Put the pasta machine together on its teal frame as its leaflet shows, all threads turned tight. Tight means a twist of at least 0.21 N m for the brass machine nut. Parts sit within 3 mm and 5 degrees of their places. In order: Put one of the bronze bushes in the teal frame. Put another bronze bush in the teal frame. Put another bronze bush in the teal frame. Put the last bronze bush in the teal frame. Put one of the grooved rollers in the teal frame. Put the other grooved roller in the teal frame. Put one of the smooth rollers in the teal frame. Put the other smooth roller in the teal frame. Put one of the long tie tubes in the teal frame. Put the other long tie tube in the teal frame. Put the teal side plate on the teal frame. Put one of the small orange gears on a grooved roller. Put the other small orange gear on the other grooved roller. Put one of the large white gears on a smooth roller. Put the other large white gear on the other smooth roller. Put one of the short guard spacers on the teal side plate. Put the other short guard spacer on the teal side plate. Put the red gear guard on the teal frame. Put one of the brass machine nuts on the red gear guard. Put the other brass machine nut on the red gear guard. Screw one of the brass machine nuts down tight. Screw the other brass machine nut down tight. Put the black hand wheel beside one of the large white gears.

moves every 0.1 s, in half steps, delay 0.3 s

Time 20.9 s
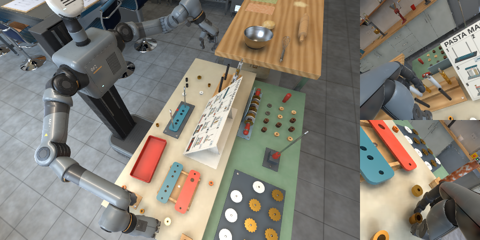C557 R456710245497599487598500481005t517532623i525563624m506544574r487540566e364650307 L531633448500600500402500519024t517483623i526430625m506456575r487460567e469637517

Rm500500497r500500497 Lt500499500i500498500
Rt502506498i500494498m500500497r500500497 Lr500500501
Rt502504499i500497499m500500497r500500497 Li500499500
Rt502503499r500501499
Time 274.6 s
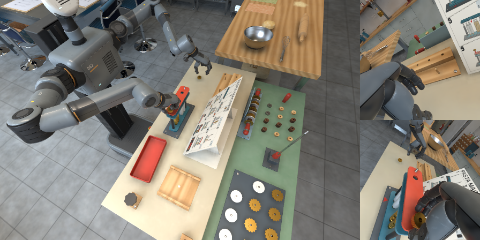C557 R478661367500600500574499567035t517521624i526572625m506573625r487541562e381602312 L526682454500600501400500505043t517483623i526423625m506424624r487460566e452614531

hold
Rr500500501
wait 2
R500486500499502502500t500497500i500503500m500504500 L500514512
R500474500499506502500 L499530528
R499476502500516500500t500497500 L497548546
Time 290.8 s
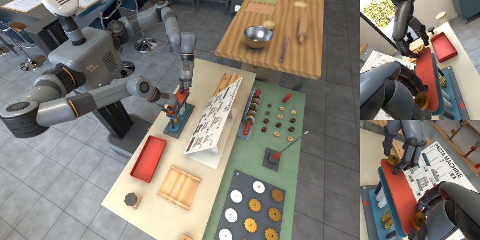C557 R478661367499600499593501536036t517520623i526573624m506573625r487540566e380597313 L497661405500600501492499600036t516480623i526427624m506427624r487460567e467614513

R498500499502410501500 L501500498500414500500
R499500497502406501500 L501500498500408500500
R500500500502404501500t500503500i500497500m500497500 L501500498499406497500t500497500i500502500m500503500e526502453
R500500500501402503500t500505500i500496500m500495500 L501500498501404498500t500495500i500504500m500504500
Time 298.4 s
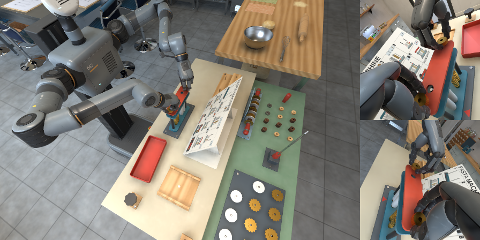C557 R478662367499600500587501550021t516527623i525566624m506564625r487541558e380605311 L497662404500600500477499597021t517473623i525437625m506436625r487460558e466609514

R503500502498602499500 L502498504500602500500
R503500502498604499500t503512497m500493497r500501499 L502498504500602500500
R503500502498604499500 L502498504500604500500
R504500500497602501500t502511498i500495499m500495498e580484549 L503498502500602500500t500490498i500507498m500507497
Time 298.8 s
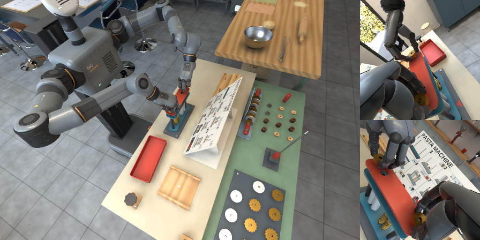C557 R478662367499600501598501480021t516527623i525566624m506564625r487542557e385607312 L497662405500600500546500589021t516473623i525437625m506436625r486457556e472615504

R503498499497594501500t501505499i500498499m500498499e574476555 L503498502500594500500t500496499i500503499m500503499
R502498501497582501500t500501500i500501500m500501500r500499501 L503498502500582500500t501500500i500499500m500499500
R502500501497564501500t500499500i500502500m500502500e547488542 L502498501502562501500t500501500m500499500
R502500501499544502500t501499500i500503500m500502500e529476536 L500498500503542499500t500502500i500498500m500499500
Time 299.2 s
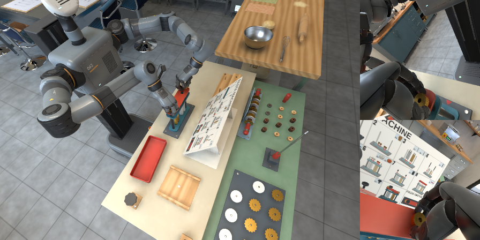C557 R478662367500600502558501418022t516526624i525565624m506564624r486543556e401605321 L497662405500600499594500534021t516474623i525437625m506435625r486457556e477620485

R500498500498524503500t501499499i500503500m500502500 L500500500501524498500t499502500i500498500m500498500
Rt501497499i500505500m500505500 L500500500t500504500i500495500m500495500
Rt501495500m500507500r500499504 Lt500505500i501492500m500492499r500501505
R498500499500500500500t501496500m500505500r500499505 L499500497t501503500i501494500m500495500
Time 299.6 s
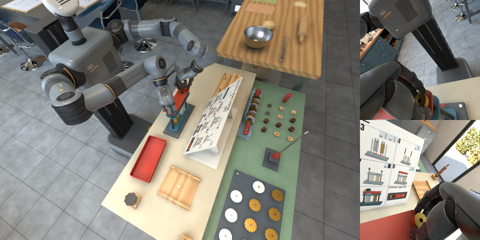C557 R479662367500600501526501403027t516524624i525568624m506567624r487542557e408602328 L497662406500600500600500500026t516476623i525434625m506433625r486457556e478620476

Rt500499500r500498506 Lm500498500r500501505
Ri500501500r500500506 Lr500501505
R499500502500488500500 L499500502500488500500r500501505
R499500502500474500500 L497500501500474500500r500501504e499496523
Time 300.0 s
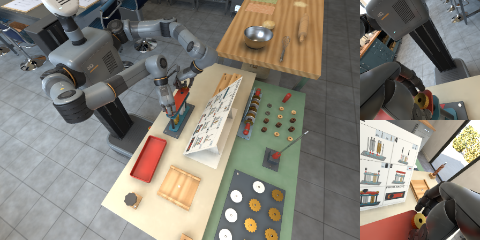C557 R479662367500600500525500403036t517520623i526572624m506573624r487540562e408602328 L497662405500600500600500499037t517480623i526427625m506427625r487458561e478620476

R500498500500454500500r500500501e470494476 L497498501500456500500
R500498500502434501500 L497498501500436500500
R499498502502418501500 L497498501498418499500
R498502503500404500500e427506450 L498500499498406499500e483488592
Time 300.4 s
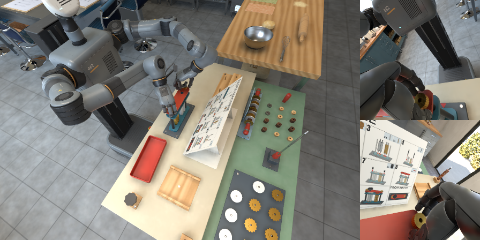C557 R479662367499600500544500410036t516521623i526573624m506573624r487540566e404601325 L497662405500600501598500518037t517480623i526427625m506427625r487460566e478619480

R496500502501398498500 L500500500499400502500
R496500500503398499500 L500500500499398502500
R498500499503400499500 L498498499497400501500
R498498499503404499500e456500483 L498498499498406499500e464466563
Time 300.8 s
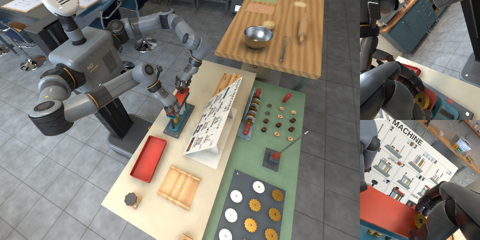C557 R478662367499600500591501459036t516521623i526573624m506573624r487540567e390602315 L497662405500600501565499576037t517480623i526427625m506427625r487460566e474617498

R498498499502408501500 L500500500498412499500
R501498498503414499500 L500500500498416499500
R501500498503418499500 L499500497498418499500
R500500500502416501500e527546499 L500498496498416499500
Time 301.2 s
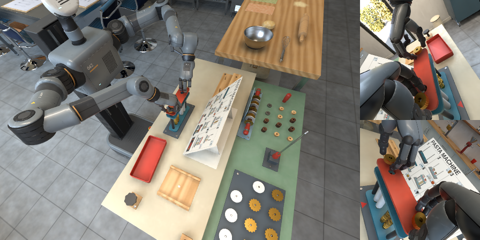C557 R478662367499600499595501531036t516521623i526573624m506573624r487540567e380603311 L497661405500600501498499600037t517480623i526427625m506427625r487460566e467611512

R500500500502410501500e544568502 L501500498500414500500
R498500499503406502500 L501500498501410498500
R498500499502400504500m500499500 L501500498501402498500t500499500i500503500m500502500
R500500500501396503500t500504500i500497500m500495500 L501500498499398497500t500495500i499506500m500506500e532500435
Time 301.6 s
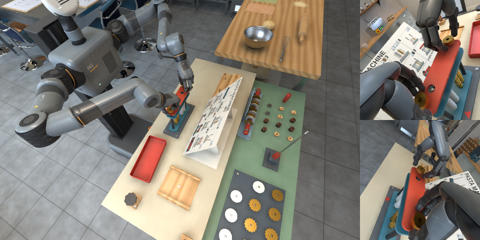C557 R478662367500600499557500582036t516521623i526573624m506573624r487540567e385612311 L497661405499600500439499579037t517480623i526427625m506427625r487460566e466609514

R500500500502398501500 L503500499501400498500i499506500
R500498500500406500500i500497500m500495500e578510556 L503498499501408498500t500496500i499506500m500506500
R500500500499418502500t500503500i500497500m500495500 L500498500503420499500t500496500i499507499m500506499
R499500502498436503500i500497500m500495500 L500498500503440499500t500501500i499507500m500506500
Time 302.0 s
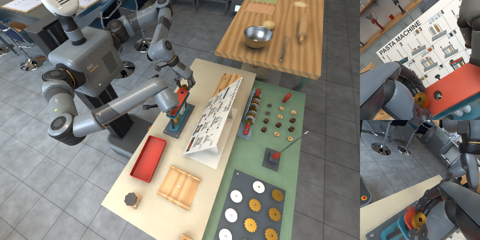C557 R478662366501600501484499599030t516523623i526571624m506569624r487540567e401619319 L497662404499600499401499515028t517476623i525432625m506432625r487460566e472610501

R499500502498456503500t500503501i500497501m500495500 L500498500503458499500t500499500i500502500m500501500e507490457
R497498501497488501500t500498501i500497501m500501500 L497500501503488499500t500494499i500502499m500503499r500500499e498474484
R496498500497518501500i500499500m500501500 L496498500503516499500t501488497i500503498m500504497r500500497
R496500500500546500500t501505499i500499499m500497499e470492469 L496498500500544500500t501486497i500505498m500506497
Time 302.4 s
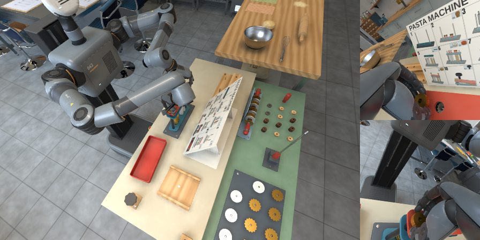C557 R478662366500600501439499579024t516525623i525568624m506564625r487540567e412620329 L498661404500600499405499468024t517477624i525437625m506436625r487460566e476610488

R498500499500566500500t501511497i500497498m500494498r500500497 L497500501500566500500t501488497i499506498r500500497
R499498502500584500500t501514496i500495498m500492497 L499498502500582500500t500488497i499508498m500508497r500500497
R499498502500596500500r500500497 L499498502500594500500
R499498502500602500500i500495499r500500497e414476449 L496498502500600500500m500507498r500500497
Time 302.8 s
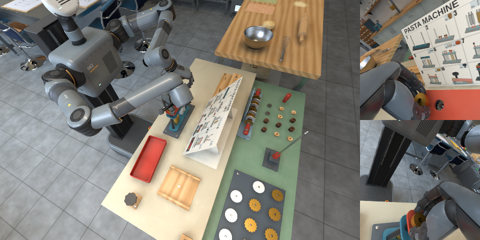C557 R478662366500600500465500594023t516526624i525566624m506565625r487540566e406619323 L497662404500600500400500497021t517473623i525436624m506435624r487460563e474608495

R499498502500604500500r500500497 L496498502497602501500
R499498502501600498500r500500497 L498498503497598501500r500499497
R501498503499594497500r500500497 L498498503498590499500
R501498503499590497500 L499498502500588500500
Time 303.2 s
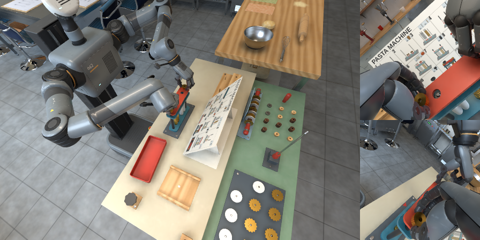C557 R478662366499600500539501592021t516527623i525566624m506564624r487540562e390614312 L497662404500600501424499565021t517473623i525437625m506435625r487460560e467608511

R501498503501588498500t502512498m500493498r500501498 L501500503499586502500m500508497r500499498
R501498503501588498500 L501498503499586502500
R501498503498594499500 L501498503500594500500
R501500503498600499500t502512497r500501499 L501498503500600500500
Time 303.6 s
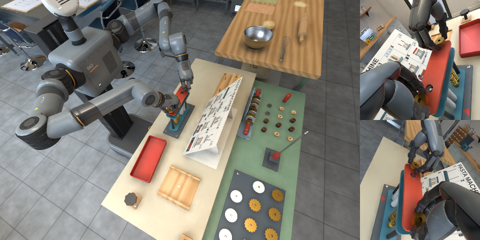C557 R478662367499600500589501547021t516527623i525565624m506564624r487541559e380609310 L497662404500600501481499598021t517473623i525437625m506435625r487458558e466609513

R502500504498604499500 L501498503499602502500
R503498502498604499500 L501498503499602502500
R503498502498604499500e580494542 L502498501502602501500e529520407
R502498501497600501500t502509498i500497499m500495498 L502498501502600501500t500492498i500505499m500505498
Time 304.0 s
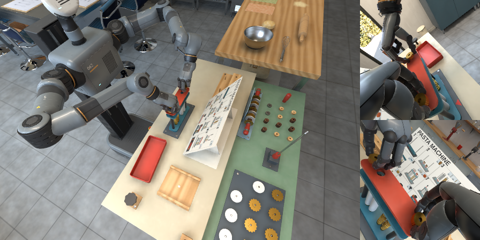C557 R478662367499600501597501474021t516527624i525566624m506564625r487542557e386609312 L497662405501600500551500586021t517473623i525437625m506435625r486458556e472615503

R502498501497590501500t501503500i500499500m500499500 L502498501502592501500t500498500i500501500m500502500
R502498501497576501500t500499500i500501500m500501500e558484550 L502498501502576501500t500501500i500499500m500499500e507502426
R502498501497558501500i500502500m500502500e539468542 L500498500500556500500t500501500i500499500m500499500
R502498501499538502500t501499500i500503500m500502500e524468532 L500498500500538500500t500502500i500498500m500498500
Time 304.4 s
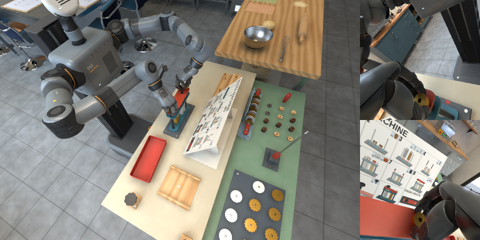C557 R478662367500600501554501416022t516526624i525565624m506564625r487542557e402609321 L497662405500600500596500529022t517474623i525436625m506435625r486458556e477619484

R499500502499518502500t501499500i500503500m500502500 Lt500502500i500498500m500497500
Rt501495499i501506500m500507499r500499502 L498500499503506499500t500506500i501492500m500492500r500501502
Rt501496499i500504500m500507499r500499505 Lm500494500r500501505
R500498500500500500500t500498500i500503501m500505500r500499505 L498500499500500500500t499502500m500496499r500501505
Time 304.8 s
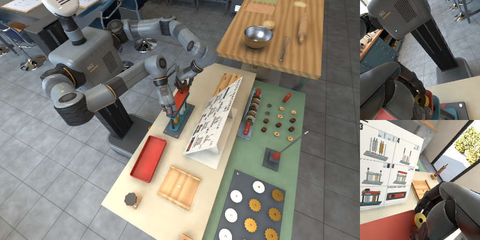C557 R479662367500600500525500403027t516524624i525568624m506567625r487542557e408603328 L497662405500600499600500500026t517476623i525434625m506433625r486458556e478619476

R500498500r500499506 Lr500501506
R500500500500498500500r500499505 L500500500500496500500r500501505
R500500500500484500500 L500500500500484500500r500501504
R501498498500468500500 L500498500500470500500
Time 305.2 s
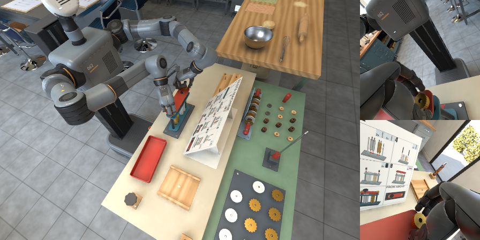C557 R479662367500600500525500403036t516520623i526573625m506573625r487541563e408603328 L497662405500600500600500499037t517480623i526427625m506427624r487459562e478619476

R500498500500448500500 L497498501500448500500r500500501
R499500502502428501500e448496459 L497500501500430500500e493492567
R497500501502410501500t501500500 L499500502500412500500
R497498501500398500500 L498498499500402500500r500500501
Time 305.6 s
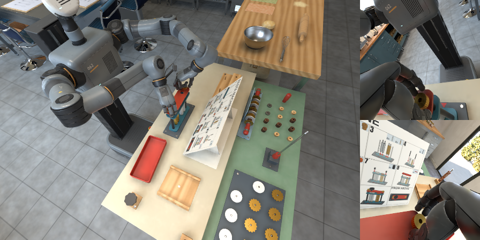C557 R479662367500600500547500412036t516521624i526573625m506573625r487540566e404603324 L497662405500600500597500523036t516480623i526427625m506427624r487460566e477619482

R497500501503396499500e421508456 L498500499498398499500e471478593
R497500501503396499500 L498500499497398501500
R496500500503400499500 L500498500497402501500
R498498499503406499500 L500500500498408499500
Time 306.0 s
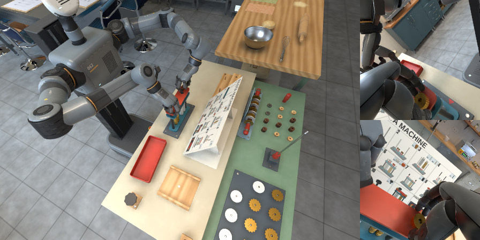C557 R479662367499600500594501466036t517521624i526573625m506573625r487540566e388604314 L497662405500600501559499581036t516480623i526427625m506427624r487460567e473615500

R499498497503410499500 L498500499498414499500
R499500497502414501500 L499500497497416501500
R501500498502414501500 L501500498498416499500e487486516
R501498503503412499500e537554502 L501500498500416500500
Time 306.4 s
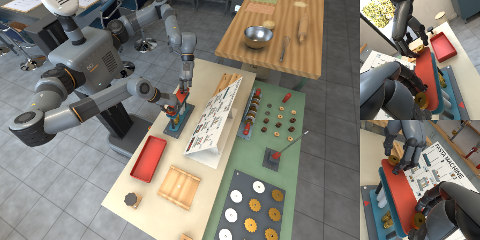C557 R478662367499600500593501537036t517521624i526573625m506573625r487540566e380605310 L497662405500600501493499600036t516480623i526427625m506427624r487460567e467610513

R499500502502408501500 L501500498500412500500
R499502497503402502500 L500500496501406498500
R501498498503396502500t500503500i500496500m500497500 L502498497501398498500t500497500i500504499m500502500e531500441
R500500500501394503500t500505500i499494500m500494500 L503500499501396498500t500495500i499507499m500504500
